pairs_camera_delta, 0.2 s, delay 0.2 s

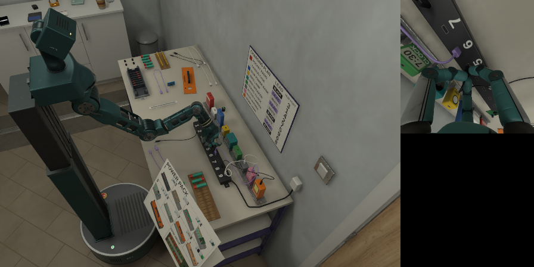R 65 56 1553, 13 62 77, -75 -45 48, 2, tips 0 -9 136, 11 6 153, -6 4 134. Base. Camera 1298, 1 -64 -77

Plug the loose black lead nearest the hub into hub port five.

position x=-1 y=+10 z=+13 rotation rx=+0.0 ry=-0.1 rz=+0.0 grip=-2 thumb thumb_x=+0 thumb_y=+12 thumb_z=-9 index index_x=+0 index_y=+0 index_z=+0 middle middle_x=+14 middle_y=-8 middle_z=-12 | base forward=+0 left=+0 turn_left=+0.0
